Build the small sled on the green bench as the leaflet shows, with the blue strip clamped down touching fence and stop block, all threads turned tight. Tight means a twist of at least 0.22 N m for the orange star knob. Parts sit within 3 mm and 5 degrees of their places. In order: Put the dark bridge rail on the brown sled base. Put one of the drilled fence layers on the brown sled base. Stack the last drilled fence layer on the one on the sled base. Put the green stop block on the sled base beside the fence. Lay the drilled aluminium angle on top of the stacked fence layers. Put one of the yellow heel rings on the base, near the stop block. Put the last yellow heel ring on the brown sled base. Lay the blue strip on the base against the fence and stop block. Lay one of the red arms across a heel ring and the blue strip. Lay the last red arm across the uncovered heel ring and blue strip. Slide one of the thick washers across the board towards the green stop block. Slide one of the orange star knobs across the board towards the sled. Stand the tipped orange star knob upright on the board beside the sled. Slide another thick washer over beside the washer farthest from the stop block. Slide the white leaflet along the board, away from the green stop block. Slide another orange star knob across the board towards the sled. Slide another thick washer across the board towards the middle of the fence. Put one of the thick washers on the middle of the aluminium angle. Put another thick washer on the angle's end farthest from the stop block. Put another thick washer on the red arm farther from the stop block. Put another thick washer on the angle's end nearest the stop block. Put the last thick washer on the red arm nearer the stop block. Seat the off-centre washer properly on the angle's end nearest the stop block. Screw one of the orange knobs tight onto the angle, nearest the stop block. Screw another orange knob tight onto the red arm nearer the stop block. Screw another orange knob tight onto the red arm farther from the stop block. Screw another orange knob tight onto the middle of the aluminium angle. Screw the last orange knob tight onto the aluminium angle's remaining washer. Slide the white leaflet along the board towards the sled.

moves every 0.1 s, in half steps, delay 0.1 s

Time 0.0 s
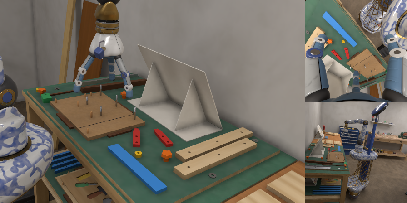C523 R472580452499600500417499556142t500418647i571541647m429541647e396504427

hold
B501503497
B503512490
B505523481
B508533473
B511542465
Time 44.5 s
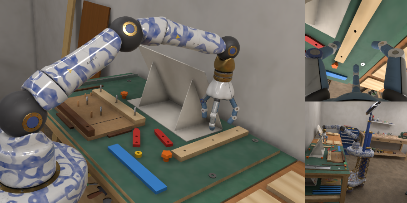C523 R559617485500600501561501421085t500449647i544525647m456525646e482542461

R404500441e418424485
R405502443
R404500446
R404502454
R412504492
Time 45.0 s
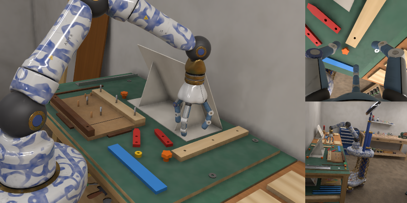C523 R534616470501600501561500421085t500449647i544525647m456525646e460521456

R424508536
R451510575498500501500
R476512592
R492510582
R495506562
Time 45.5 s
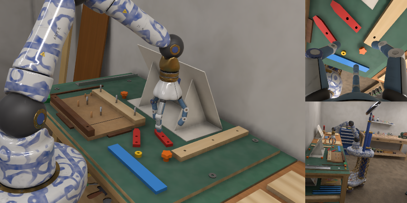C523 R517618480501600500561500421085t500449647i544525647m456525646e449517456

R497502533
hold
hold
hold
B500497500
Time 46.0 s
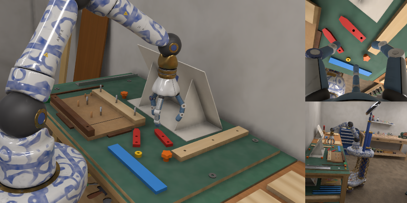C523 R517619488500600500561500421085t500449647i544525647m456525646e449520460

B499486500
B498473500
B497463500
B497458500
B497458500
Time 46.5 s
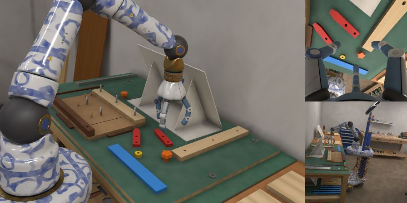C523 R522619480500600500561500421085t500449647i544525647m456525646e455520452

B497465500
B498476500
hold
hold
hold
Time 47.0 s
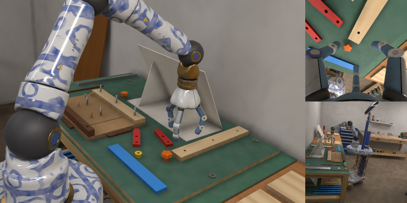C523 R531619467500600500561500421085t500449647i544525647m456525646e463520439

hold
hold
hold
hold
hold
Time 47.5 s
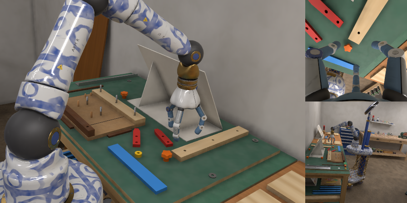C523 R530619467500600500561500421085t500449647i544525647m456525646e463520439

R479498484
R467498474
R508496499
R563498539
R592502560
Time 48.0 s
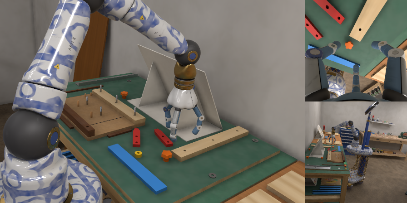C523 R528618465501600501561500421085t500449647i544525647m456525646e462518437

R595500561
R594498559
R595500563
R589510563
R577518559
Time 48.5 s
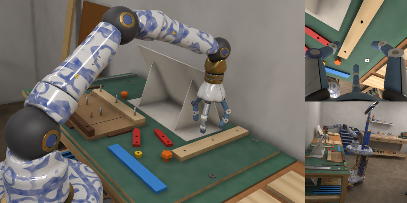C523 R555619483500600499561500421085t500449647i544525647m456525646e481537448

R549528548502500499500
R522534530
R505522515
R500508506
hold
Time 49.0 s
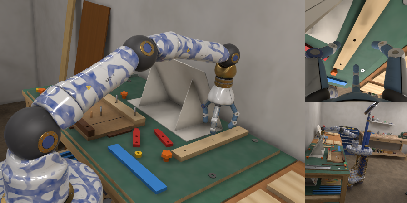C523 R564625492499600499561500421085t500449647i544525647m456525646e495555450

hold
hold
R503522503
R507546508
R509560507
R507560506
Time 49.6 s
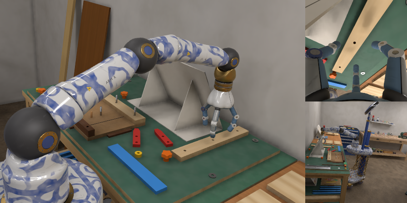C523 R564630493499600500561500421085t500449647i544525647m456525646e495558451

R503554501
R502544499
R500526500
hold
hold
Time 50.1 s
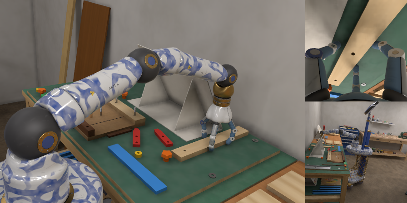C523 R565643494499600500561500421085t500449647i544525647m456525646e497564452

Rt500503500i498499500m503499500
Rt500508500i493496500m508496500
Rt500512500i490494500m511494500
Rt500512500i490494500m510494500
Rt500512500i503501500m499500500
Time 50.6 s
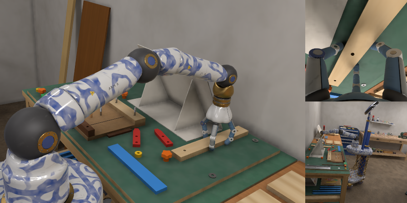C523 R565643494500600500561500421073t500456647i539523647m462523646e497564452

Rt500503499i497497499m503497499
Rt500510497i487492496m512491497
Rt500515495i477485492m521485493
Rt500518495i478485493m521485493
Rt500523493i484486494m517485493
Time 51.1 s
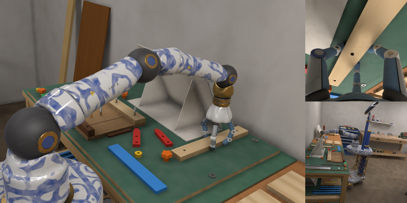C523 R565643494500600500561500421055t500459647i526520644m474520645e497564452

Ri492486497m509486496
Rt500522494i490487495m510487495
hold
R499496498
R499474492
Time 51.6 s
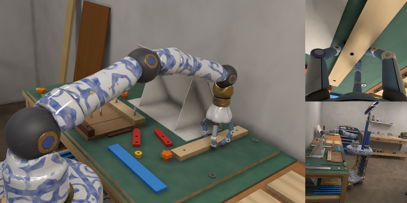C523 R565643494500600500561500421049t500459647i521519644m480519644e497564452

R497446486
R497420480
R493402475e479446490
R479400467e464430490
R460408461
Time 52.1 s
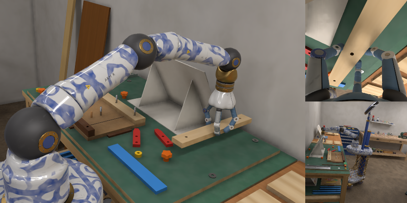C523 R564625489500600500561500421049t500459647i520519644m480519644e494554450

R437434455
R418460451
R407482451
R403494450
R401498451
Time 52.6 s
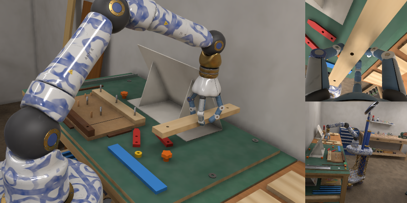C523 R548613478501600501561500421049t500459647i520519644m480519644e475530445

R399500452
R399500452
R399500452
R401498451499498503500
R401498455
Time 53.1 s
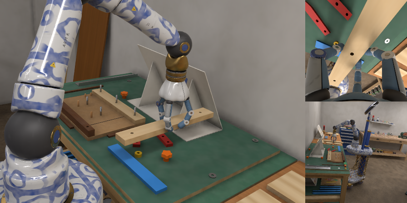C523 R519613463501600501561500421048t500459647i520519644m480519644e456513431

R399500469
R403500486498496501500
R424500509498482501500
R450498527499470503500
R467498544499464503500
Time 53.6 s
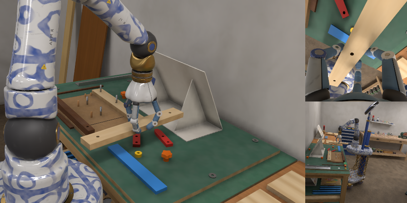C523 R496613459501600500568500427048t500459647i520519643m480519643e447505412

R471498555500462500500
R474498563500462500500
R477498566500462500500e486516548
R479500570500462500500e486518550
R479498570501462502500
